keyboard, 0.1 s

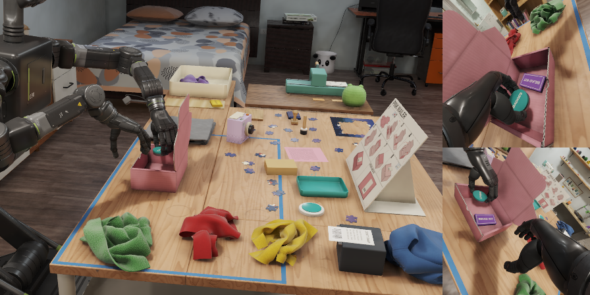R -255 614 1504, 7 100 4, 90 -8 43, 69, tips 15 4 124, 21 89 126, 4 89 125, -13 89 121, -28 91 109. L -185 697 1736, 3 100 -6, -48 7 87, 49, tips 14 -12 124, 20 -76 125, 5 -76 125, -13 -69 121, -28 -71 109. Base. Camera 1523, 2 37 93, 100 -4 0

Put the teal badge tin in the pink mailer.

R> s1 e1 L> d1 f12 s1 x15
